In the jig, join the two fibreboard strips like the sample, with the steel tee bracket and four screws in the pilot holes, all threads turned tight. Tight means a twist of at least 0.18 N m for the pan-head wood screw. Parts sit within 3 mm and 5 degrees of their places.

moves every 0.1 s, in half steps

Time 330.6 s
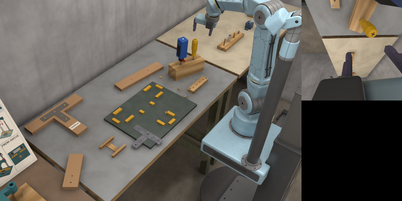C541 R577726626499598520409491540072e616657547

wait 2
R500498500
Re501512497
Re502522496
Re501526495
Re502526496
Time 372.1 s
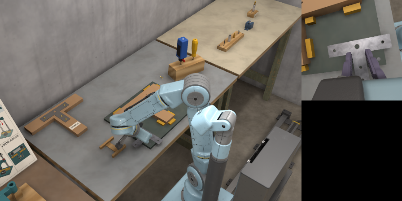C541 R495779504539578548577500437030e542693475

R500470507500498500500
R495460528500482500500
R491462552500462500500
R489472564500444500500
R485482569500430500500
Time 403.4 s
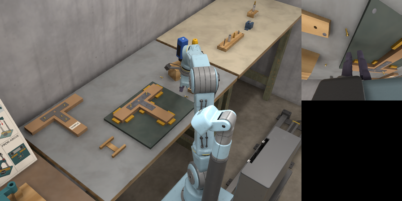C541 R544771571487599499489498401013e551697494

R557544506506510462500e495502507
R533540504504504479500
R517530502502502492500
R507520500
R502510499499500498500
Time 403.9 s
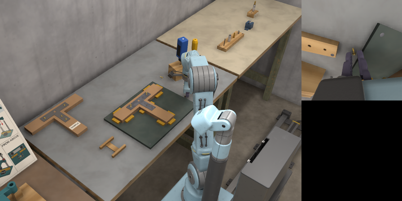C541 R550779572500600501485501401013e550697496

hold
hold
hold
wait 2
R500510500500504500500
R500518500500506500500
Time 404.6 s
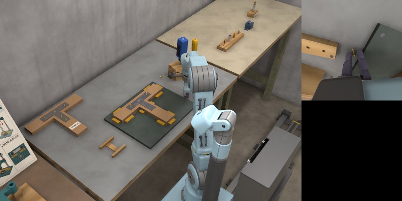C541 R550781572501600501484501401013e550697496

R500518500500504500500
R502514499
R502508499
R499504498
hold
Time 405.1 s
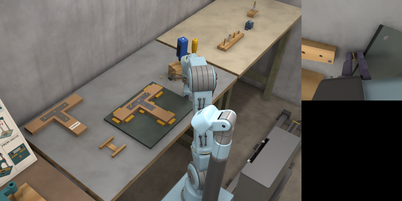C541 R550783571501600501483501402013e549698497

hold
R500502500500500500487
hold
hold
hold
hold
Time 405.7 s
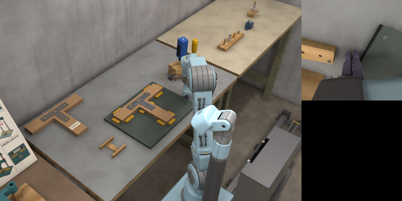C541 R550783571501600501483501402003e549698497

hold
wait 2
R500488500
R497474499500496500500
R485466497500476500500
R469468495498456501500
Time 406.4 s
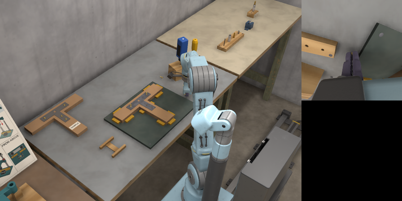C541 R549779571501600501490501400003e550697495

R460476491498440501500
R455484489500430500500
R450494490500426500500
R447500489500428500500
R449508488500430500500
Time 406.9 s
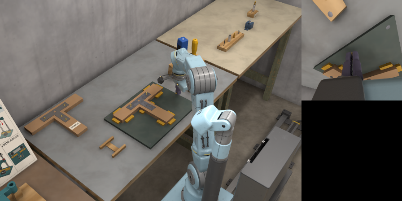C541 R536775569501600500551500414003e549696493

R454512488500434500500
R467518491500456500500
R475520493500476500500
R486518496
R497512499
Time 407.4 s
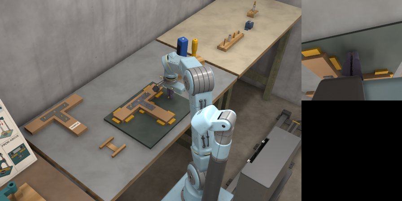C541 R528780567501600501578500438003e547697494

R503506501500500500500
R500502500
hold
hold
hold
R500500500500500500510
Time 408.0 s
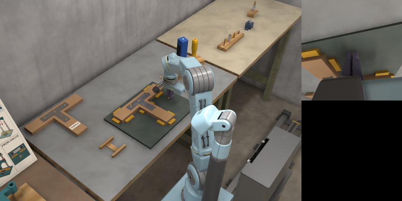C541 R528780567501600501578500438003e547697495

hold
hold
hold
hold
R498500501
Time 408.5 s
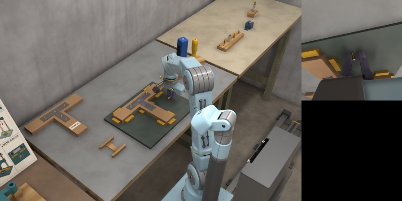C541 R528780567501600501578500438016e547697495

hold
hold
hold
R500486500502500499500
R500472500507500496500
R497464499523500484500
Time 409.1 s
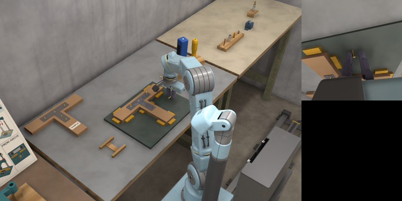C541 R528777567502600503578500438016e547696493

R494468497539502471500
R488482491544502465500
R487500489540500470500
R490510494527500479500
R495512499516500488500
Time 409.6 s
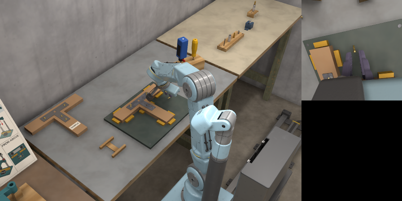C541 R525774565526591533578500437016e545694483

R498512501507500496500
R502506499503500498500
hold
hold
hold
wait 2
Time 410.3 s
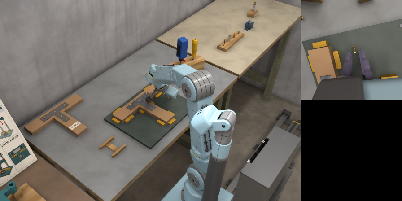C541 R525776565530588537578500437016e545694483

R501510502
R504518502
R504518502500498500500
R503514501
R503508501
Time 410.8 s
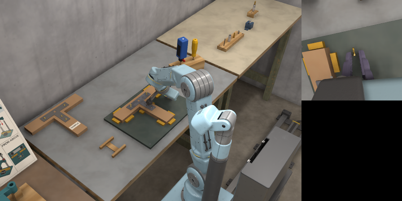C541 R526779566529588538578500438016e544695484

R502504499
hold
hold
R500502500498500501484
hold
hold
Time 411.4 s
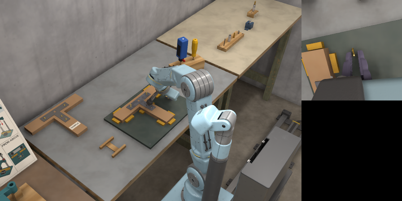C541 R526779566529588537578500438009e544695484

hold
hold
hold
R500488500
R497474499499502503500
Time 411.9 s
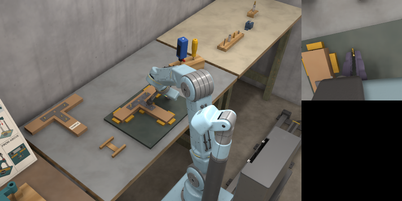C541 R526779566529588537578500438008e544694484

R489460493491510517500
R478456485481520534500
R469462479475528549500
R464476474470532557500
R462484474468532560500
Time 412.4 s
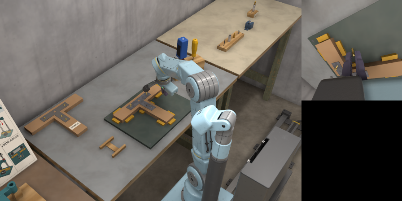C541 R520769561503598519562513423008e549693481

R462488474469532562500
R461494472469534562500
R461498472468534560500
R462500474466534561500
R463502473466534561500
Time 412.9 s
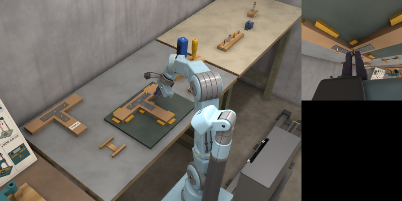C541 R509767554450587500526514404008e552693481

R463506473470532557500
R462510471473530553500
R470514476482520536500
R481516483491510517500
R490512490
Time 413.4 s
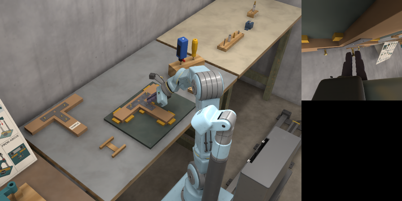C541 R500770549421562500501502400008e553693482

R494506494499500503500
hold
hold
R500500500
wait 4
R500504500497500499500
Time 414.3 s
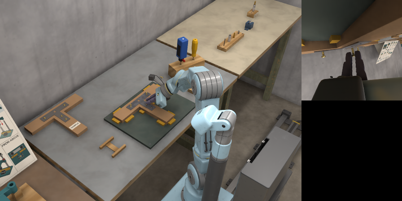C541 R499771548421561500501501400008e553693483

R501508502493500500500
hold
hold
hold
R500502500
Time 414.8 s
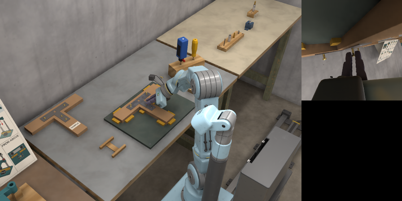C541 R499772548421561498501498400008e552694484

R499502498
hold
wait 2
R500500500500498500500
R501500502500496500500
hold
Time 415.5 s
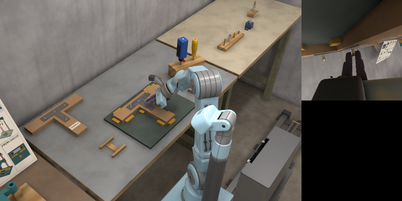C541 R499772548421561497503498400008e552694485

R500500500
hold
hold
R500502500
R500504500
R500506500
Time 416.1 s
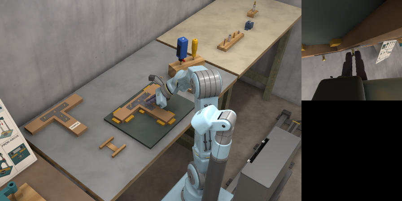C541 R499772548421561496503498400008e552694485

hold
R500502500
hold
hold
R500500500500500500510
R500500500500500500508
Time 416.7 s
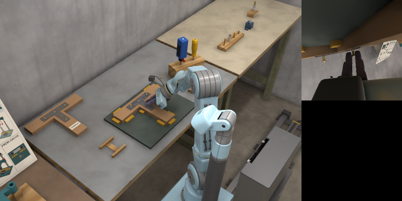C541 R499773548421561497503498400010e552694485

R498500501
hold
hold
R501500502
hold
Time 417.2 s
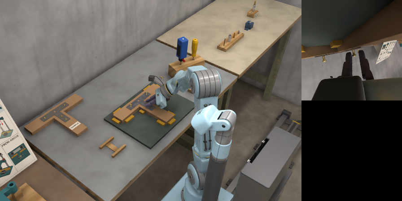C541 R499773548421561496503498400016e552694486

hold
R500490500
R500476500
R499464498
R500458500
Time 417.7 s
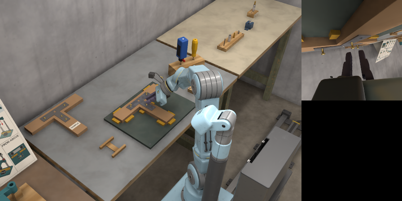C541 R499767548421561496503498400016e553693483

R500462500
R500474500
R500488500
R500496500
hold
hold
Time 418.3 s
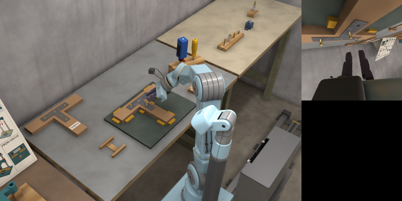C541 R499763548421561496503498400016e554693480

B500496500
B500485500
B500470500
B500457501
B500449501
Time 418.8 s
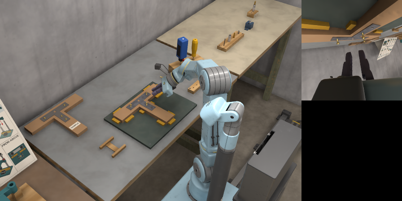C541 R508763559421561496503498400016e561693489

B500447500
B500452500
B500461500
B500475500
hold
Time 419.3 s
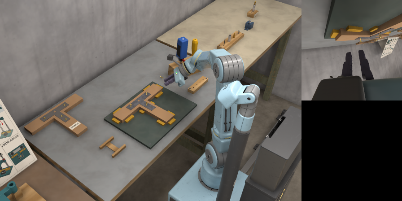C541 R521763576421561496503498400016e575693507

hold
R498500501 B500500500
R499500519500504493500
R499500538501510486500
R496502544499520470500
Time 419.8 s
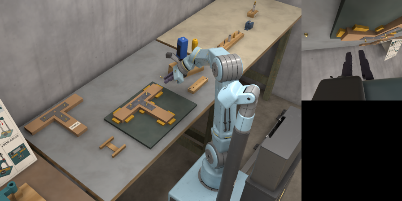C541 R521763581426567500498498400016e575693509

R497502546498528457500
R495500547498530453500
R497500550494532450500
R496502553490534448500
R496502553487536445500
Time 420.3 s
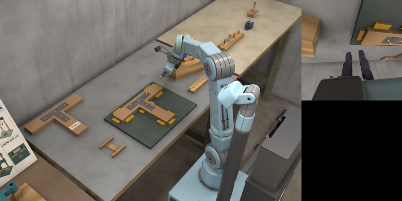C541 R520763594465593510469499405016e568695514

R495508556483538443500
R497514559479540443500
R500522551473538446500
R500528544472534452500
R503536533470532457500
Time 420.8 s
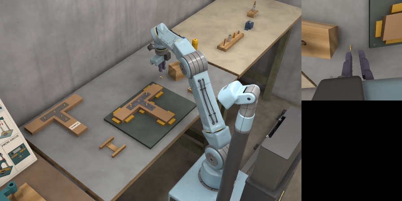C541 R520767607513599490438500422016e547709535

R505550525469534458500
R506554515471528466500
R506542506483516482500
R505528501494506494500
R503514498
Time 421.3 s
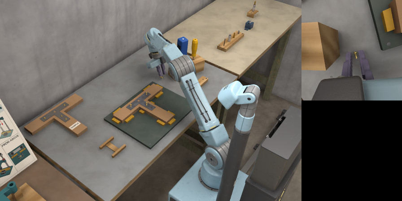C541 R521778610528591470425501434016e536724550

R500508500
hold
hold
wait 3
R499508498497498499500
R498516497
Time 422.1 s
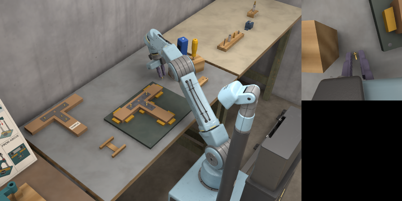C541 R521780610529591469426500433016e536725550

R498518497
R501512497
R501508497
hold
hold
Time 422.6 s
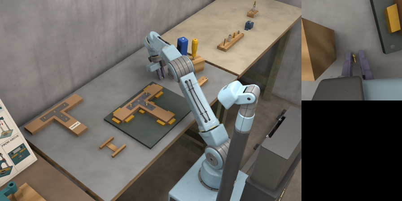C541 R521782609529591469426500433016e535725550

R500500500499500498484
hold
hold
hold
hold
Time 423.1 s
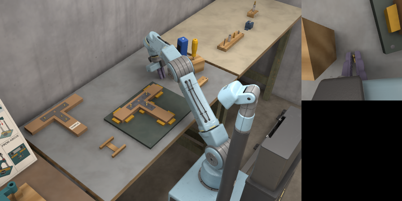C541 R521782609530590468426501433008e535725550

hold
R500488500
R501476495500498500500
R507468473500490500500
R515466445500478500500
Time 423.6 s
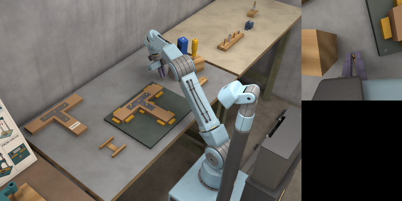C541 R522777605531590470430501429008e536722547

R521472416500462500500
R527482399500450500500
R529492391500444500500
R529500391498444501500
R525508400497450499500
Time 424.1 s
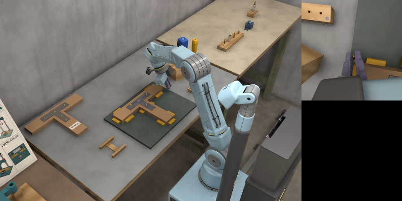C541 R529775578541590488470500404008e547702521

R520514419500462500500
R512518445500480500500
R508516463500492500500
R503514485
R501512495
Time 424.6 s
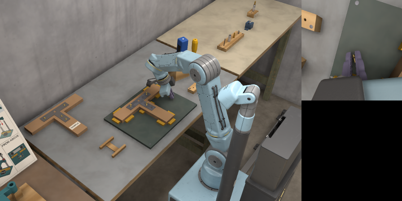C541 R531778566542590494484501401008e554697511

hold
hold
hold
R498500501500500500510
R500500500500500500508
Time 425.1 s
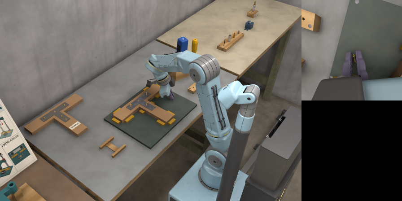C541 R531779567542590494484500401014e554697512

R500500500
hold
hold
R501500502
hold
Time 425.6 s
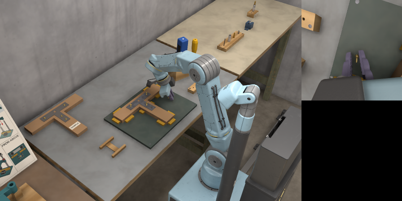C541 R531779567542590493484500401016e554697512

hold
hold
hold
hold
hold
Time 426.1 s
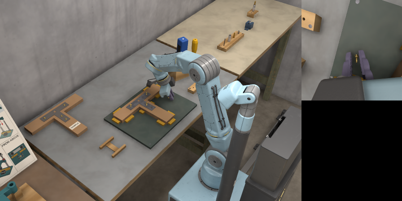C541 R531779567542590493484500401016e554697512

R498488501494498506500
R498476501487498514500
R501476502481498534500
R500484500474496554500
R502486499475498568500
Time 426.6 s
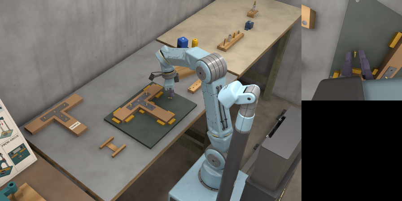C541 R531775567514597480490481402016e560696511

R500486500485502574500
R500486500497510574500
R499488498507516572500
R499494498517522564500
R499502498523528556500
